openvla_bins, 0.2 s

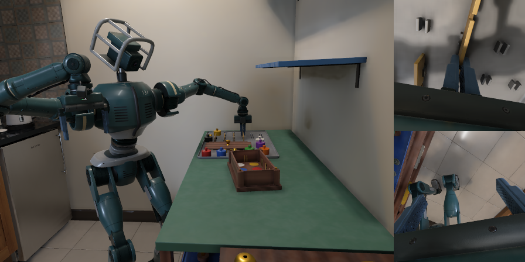R -343 5 844, 5 97 22, -80 17 -58, 110. L 300 15 1754, 5 97 23, 99 -2 -13, 4. Base. Camera 443, -5 -97 -22

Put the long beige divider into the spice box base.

128 128 128 128 128 128 255 127 118 125 128 128 128 0 128 128 128
